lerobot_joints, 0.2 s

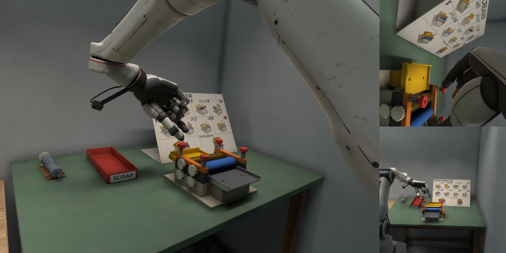R joints -15 36 76 -87 95 22, 695 -53 171, -38 -61 -70, 83 -55 2, 46, tips 21 20 174, 21 113 177, 9 62 105, -14 57 94, -30 56 84. Torso joints 429. Base. Camera 56 250 335, 87 -45 -20, -44 -89 8
{"j1.pos": -15.0, "j2.pos": 35.6, "j3.pos": 76.4, "j4.pos": -87.4, "j5.pos": 95.1, "j6.pos": 22.2, "grip.pos": 34, "thumb_x.pos": 20.5, "thumb_y.pos": 20.1, "thumb_z.pos": 173.8, "index_x.pos": 21.1, "index_y.pos": 112.9, "index_z.pos": 176.6, "middle_x.pos": 9.2, "middle_y.pos": 61.7, "middle_z.pos": 105.2, "ring_x.pos": -14.0, "ring_y.pos": 57.2, "ring_z.pos": 93.9, "little_x.pos": -30.5, "little_y.pos": 55.7, "little_z.pos": 84.4, "t1.pos": 429.4, "forward.pos": 0.0, "left.pos": 0.0, "turn_left.pos": 0.0}

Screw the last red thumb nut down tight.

{"j1.pos": -14.1, "j2.pos": 27.8, "j3.pos": 86.8, "j4.pos": -82.6, "j5.pos": 80.6, "j6.pos": 28.1, "grip.pos": 37, "thumb_x.pos": 22.3, "thumb_y.pos": 17.9, "thumb_z.pos": 176.0, "index_x.pos": 21.7, "index_y.pos": 116.7, "index_z.pos": 178.0, "middle_x.pos": 9.2, "middle_y.pos": 61.7, "middle_z.pos": 104.7, "ring_x.pos": -14.1, "ring_y.pos": 57.2, "ring_z.pos": 93.3, "little_x.pos": -29.7, "little_y.pos": 55.7, "little_z.pos": 84.1, "t1.pos": 429.4, "forward.pos": 0.1, "left.pos": 0.0, "turn_left.pos": 0.0}
